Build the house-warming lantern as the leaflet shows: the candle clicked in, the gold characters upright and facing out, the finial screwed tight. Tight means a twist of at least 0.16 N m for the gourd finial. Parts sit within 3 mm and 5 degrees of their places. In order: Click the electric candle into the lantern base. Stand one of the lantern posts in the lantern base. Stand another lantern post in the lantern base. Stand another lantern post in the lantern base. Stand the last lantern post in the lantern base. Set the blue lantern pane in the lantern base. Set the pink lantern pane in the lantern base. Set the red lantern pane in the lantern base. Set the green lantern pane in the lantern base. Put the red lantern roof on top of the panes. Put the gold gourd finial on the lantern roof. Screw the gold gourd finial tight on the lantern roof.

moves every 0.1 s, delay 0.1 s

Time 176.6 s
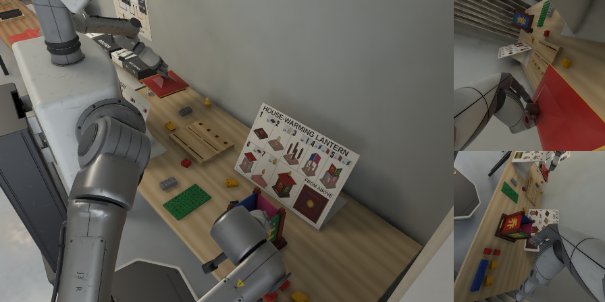C542 R525672361552585496483515597103t509490633i525612635m507613635r489613631e448641281 L429705619545580540434499575013t515470634i519431636m507452568r489453560e348623558

L537463477
L539465475
L540468474e509477505
L541470472
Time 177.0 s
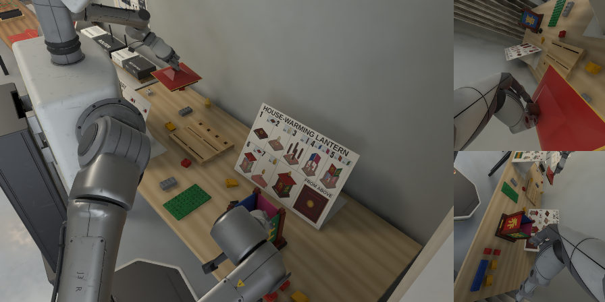C542 R525672361552585496483515597103t509490633i525612635m507613635r489613631e448641281 L445691609545580540434500575013t515470634i519431636m507452568r489453560e349611560

L542473471
L542475469
L541477468t506475492
L541478467t506475492
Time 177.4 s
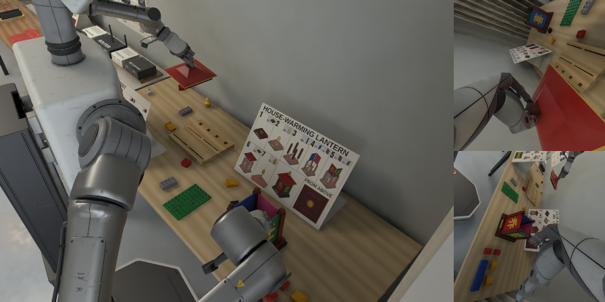C542 R525672360552585496483515597103t509490633i525612635m507613635r489613631e448641281 L463681598545580539434500575013t515470634i519431636m507452568r489453560e353604562

L540480466t506475492
L540481464t507475492e521502508
L539483462t507475492e523504508
L538484460t507475492e523510508
